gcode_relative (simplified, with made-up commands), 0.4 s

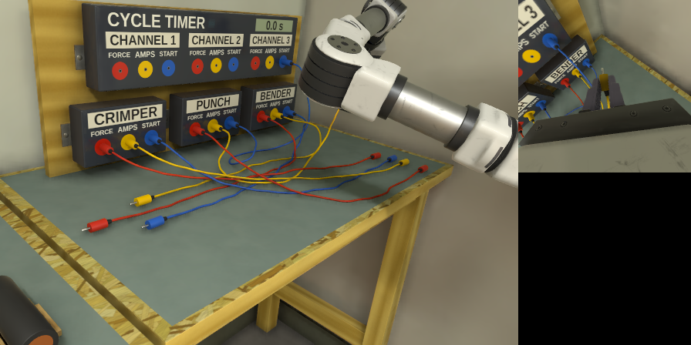R 651 -475 236, 42 -64 -65, -83 -55 0, 15. Base. Camera 474 673 378, 29 -88 -38, -93 -35 9

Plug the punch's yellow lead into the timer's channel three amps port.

G91 G1 X68.1 Y16.0 Z8.0 A0.4 B0.1 C15.9 S0.0
